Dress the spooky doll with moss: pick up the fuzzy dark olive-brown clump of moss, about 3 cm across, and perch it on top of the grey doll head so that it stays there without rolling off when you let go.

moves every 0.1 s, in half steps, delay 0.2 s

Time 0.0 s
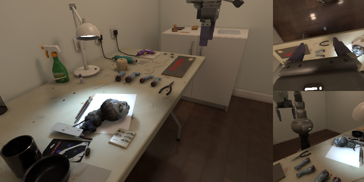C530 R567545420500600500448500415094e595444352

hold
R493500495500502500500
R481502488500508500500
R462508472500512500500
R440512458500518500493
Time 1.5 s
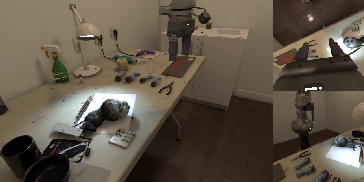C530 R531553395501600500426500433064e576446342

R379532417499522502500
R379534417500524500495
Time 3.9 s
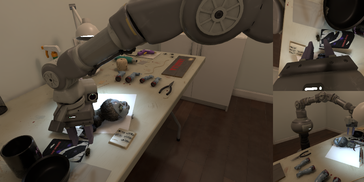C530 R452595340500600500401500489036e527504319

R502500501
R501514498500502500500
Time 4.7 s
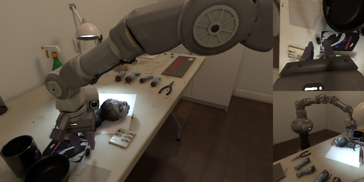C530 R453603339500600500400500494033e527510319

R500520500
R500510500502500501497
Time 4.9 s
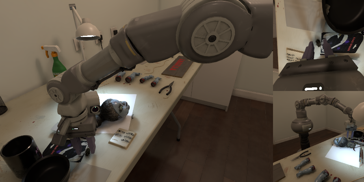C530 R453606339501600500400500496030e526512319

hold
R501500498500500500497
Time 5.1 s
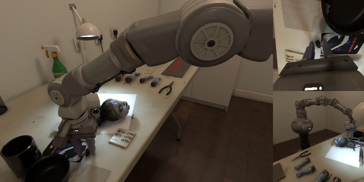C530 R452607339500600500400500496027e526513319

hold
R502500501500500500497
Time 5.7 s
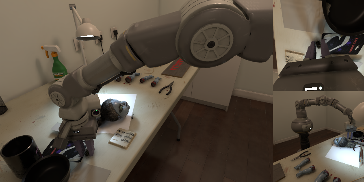C530 R453608339500600500400500496018e526513319

hold
R500498500499500502497
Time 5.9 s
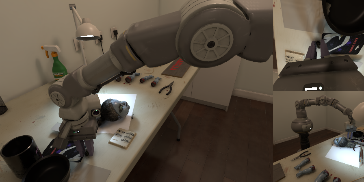C530 R453608339500600500400500496015e526513319

hold
hold
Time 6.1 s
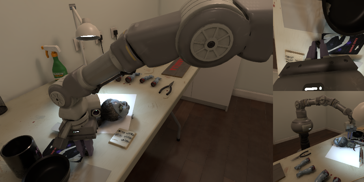C530 R453608339500600500400500496014e526513319

R500500500500500500500
hold
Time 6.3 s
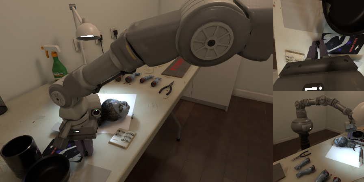C530 R453608339500600500400500496013e526512319

hold
hold
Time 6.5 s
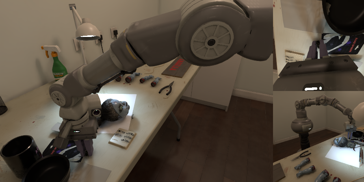C530 R453608339500600500400500496013e526513319

R500486500
R502468501
R504442506
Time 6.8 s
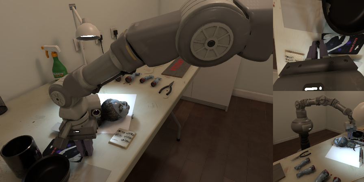C530 R453608339500600500400500496013e526513319

R507420514
R513400530
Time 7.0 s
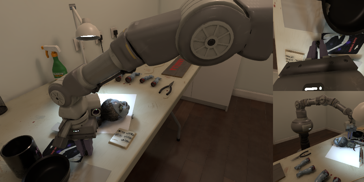C530 R453605339500600500400500496013e527510319

R519388547
R528390571
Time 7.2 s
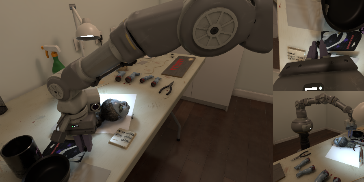C530 R453599340500600500400500496013e528504320

R535400590
R541422605
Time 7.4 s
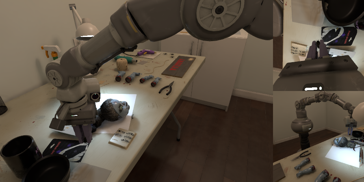C530 R454591344500600500400500496013e529497321

R545442616
R548468624
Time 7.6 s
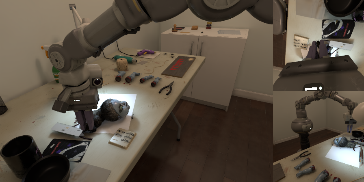C530 R457583351500600500400500496013e531492325

R549490626
R546512614
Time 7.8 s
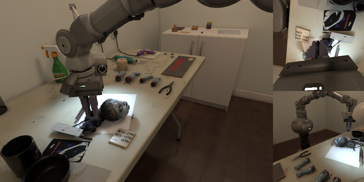C530 R460579359500600500400500496013e533490330

R536528597
R526536570
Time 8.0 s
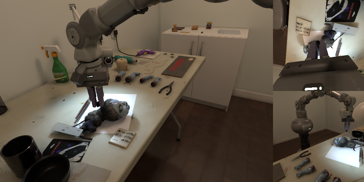C530 R464578369500600500400500496013e535491335

R519538547
R511532529
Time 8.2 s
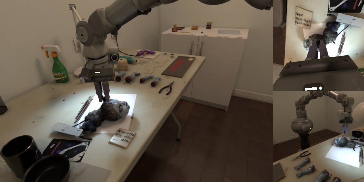C530 R467580377500600500400500496013e536493339

R507522514
R503514508
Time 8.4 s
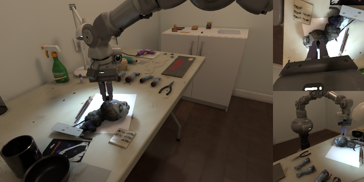C530 R468583380500600500400500496013e536495341

R503506503
hold
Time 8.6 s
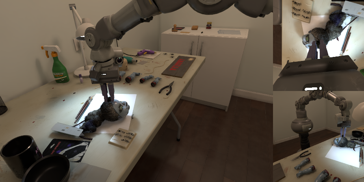C530 R468585381500600500400500496013e536496341

hold
hold
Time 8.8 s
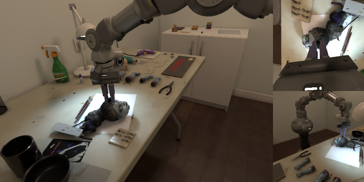C530 R468586382500600500400500496013e536496341

R500500500500500500521
hold
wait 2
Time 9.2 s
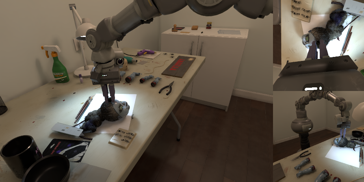C530 R468586382500600500400500496013e536496341

hold
hold
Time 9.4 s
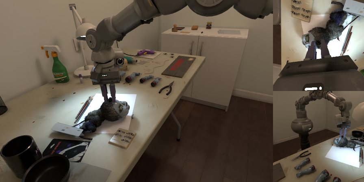C530 R468586382500600500400500496034e536496341

R501496498500500500515
R501486498
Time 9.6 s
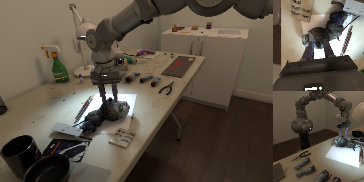C530 R468586382500600500400500496034e536496341

R503472499500500500515
R506448496
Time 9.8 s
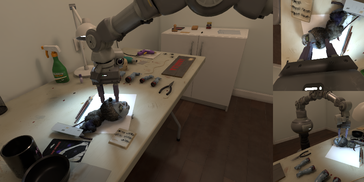C530 R468586382500600500400500496049e536496341

R514428493500500500515
R527406483
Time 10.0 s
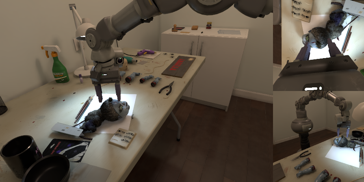C530 R468584382500600500400500496064e536494341

R542398475500500500515
R552406466
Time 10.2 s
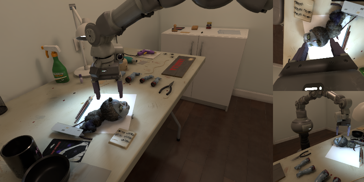C530 R469578381500600500400500496079e538488340

R557420464
R552444466
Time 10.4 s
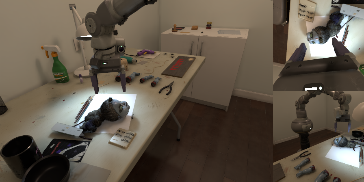C530 R472571379499600500400499496094e541479337

R544462474
R530478482
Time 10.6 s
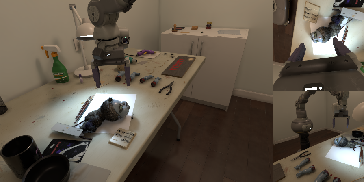C530 R477565377499600500400499496094e544472335

hold
hold
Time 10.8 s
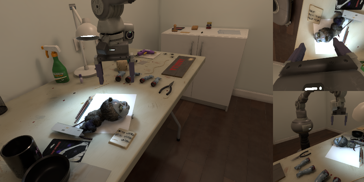C530 R480562375499600500400499496094e546468333

hold
hold
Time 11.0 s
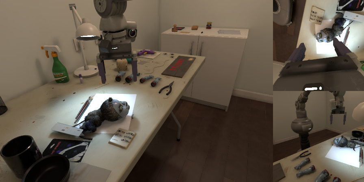C530 R481561374500600500400500496094e547467333

hold
hold
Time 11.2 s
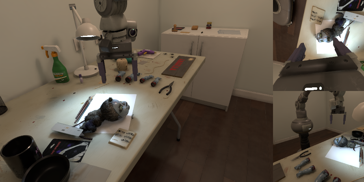C530 R481561374500600500400500496094e547467333

hold
hold
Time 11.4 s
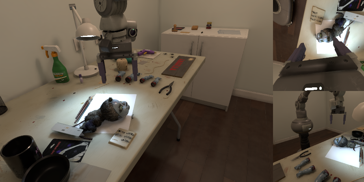C530 R481561374500600500400500496094e547467333

hold
hold
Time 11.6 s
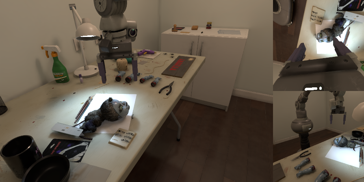C530 R481561374500600500400500496094e547467333

hold
hold
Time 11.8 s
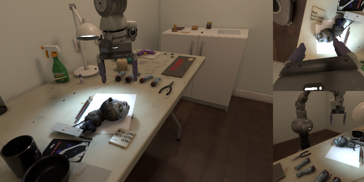C530 R481561374500600500400500496094e547467333

done
